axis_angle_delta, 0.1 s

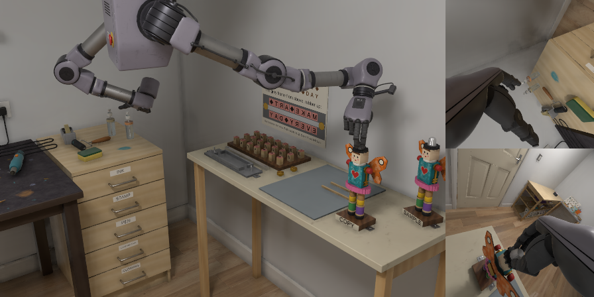R 587 -402 1075, 0 0 -100, -69 -72 0, 20, tips 13 28 124, 22 62 126, 5 63 126, -12 43 56, -28 41 50. L 23 484 1012, -69 59 -42, -71 -66 24, 96, tips 15 12 123, 26 -105 124, 5 -106 125, -16 -106 122, -40 -102 103. Base. Camera -281 -1641 1643, 30 88 -37, 94 -33 -3

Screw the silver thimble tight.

right position: 0.0 0.0 -0.1; rotation: 0.00 0.00 1.00 2.7; gripper: 3.2; thumb: 0.1 -0.5 0.0; index: 0.1 0.9 -0.1; middle: 0.0 0.6 -0.1; ring: 0.0 -0.2 0.6; little: 0.1 -0.2 0.4
left position: 0.0 0.0 0.0
